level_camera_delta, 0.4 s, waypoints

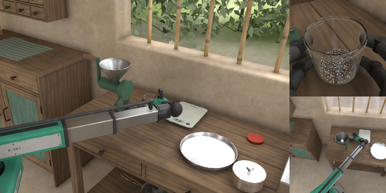R 51 807 1426, -45 32 83, 88 0 48, 64, tips 18 -42 146, 18 38 146, -18 39 146, -18 -42 147. Camera 1629, 1 48 88, 100 -2 0

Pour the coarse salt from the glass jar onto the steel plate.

R506468488514511506485t500517497i500473494m500473494r500526495
